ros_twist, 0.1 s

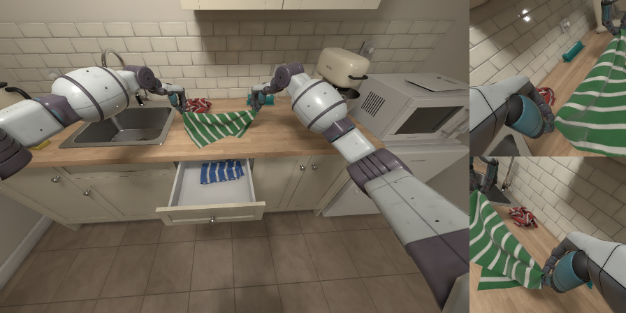R 949 -190 1041, 13 7 -99, 90 42 15, 0, tips 23 54 153, 30 74 154, 6 64 156. L 979 206 1040, 14 -8 -99, -85 51 -16, 0, tips 20 -49 154, 30 -66 155, 5 -61 154. Base. Head -5 45. Camera 195 -7 1448, 70 -6 -71, -9 -100 0

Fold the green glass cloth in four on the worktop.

right_twist: {linear: {x: 0.047, y: -0.005, z: -0.068}, angular: {x: -0.05, y: 0.01, z: -0.07}}
right_gripper: {position: 0.000}
right_thumb: {thumb_x: 0.000, thumb_y: 0.000, thumb_z: 0.000}
right_index: {index_x: 0.000, index_y: 0.000, index_z: 0.000}
right_middle: {middle_x: 0.000, middle_y: 0.000, middle_z: 0.000}
left_twist: {linear: {x: 0.058, y: -0.005, z: -0.075}, angular: {x: 0.04, y: 0.06, z: 0.03}}
left_gripper: {position: 0.000}
left_thumb: {thumb_x: 0.000, thumb_y: 0.000, thumb_z: 0.000}
left_index: {index_x: 0.000, index_y: 0.000, index_z: 0.000}
left_middle: {middle_x: 0.000, middle_y: 0.000, middle_z: 0.000}
cmd_vel: {linear: {x: 0.000, y: 0.000}, angular: {z: 0.00}}
head: {pan: 0.00, tilt: 0.00}
